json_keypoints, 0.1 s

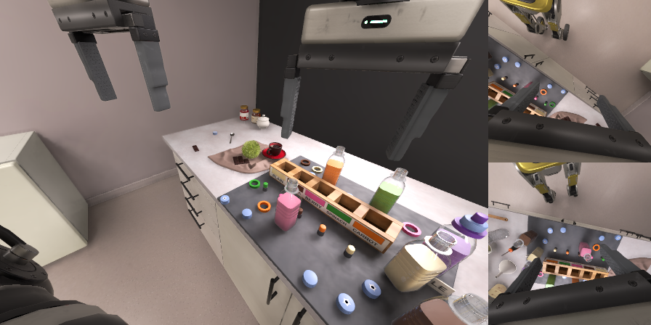R 343 28 379, 0 0 -100, 0 100 0, 110. L 273 300 414, 0 0 -100, 0 100 0, 110. Base. Head 27 33. Camera 122 41 468, 74 38 -55, 46 -89 0
{"right": {"points": [343.7, 28.1, 499.4, 343.2, -36.8, 379.3, 343.3, 93.2, 379.4]}, "left": {"points": [273.6, 300.5, 534.1, 273.0, 365.4, 414.1, 273.0, 235.4, 414.1]}, "base": [0.0, 0.0, 0.000], "head": [0.477, 0.583]}

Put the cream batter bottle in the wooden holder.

{"right": {"points": [339.9, 28.1, 500.6, 339.9, -36.8, 380.5, 340.0, 93.2, 380.6]}, "left": {"points": [269.7, 300.4, 535.2, 269.7, 365.4, 415.1, 269.7, 235.4, 415.2]}, "base": [3.5, 0.0, -0.003]}
